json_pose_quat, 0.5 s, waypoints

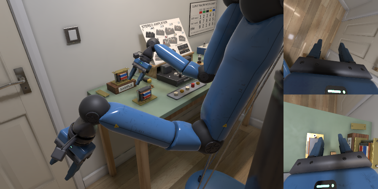R 558 -216 122, 46 36 -81, 88 -33 35, 47. L 570 404 118, 54 20 -82, 84 -25 49, 54. Base. Camera 211 691 538, 28 -84 -47, -96 -28 -7
{"right": {"position": [0.558, -0.216, 0.122], "rotation": [0.003, -0.754, -0.580, -0.308], "gripper": 0.047}, "left": {"position": [0.570, 0.404, 0.118], "rotation": [0.096, 0.736, 0.607, 0.285], "gripper": 0.054}, "base": [0.000, 0.000, 0.000]}

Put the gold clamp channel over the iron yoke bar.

{"right": {"position": [0.643, -0.222, 0.127], "rotation": [-0.203, -0.587, -0.749, -0.231], "gripper": 0.049}, "left": {"position": [0.569, 0.404, 0.118]}}
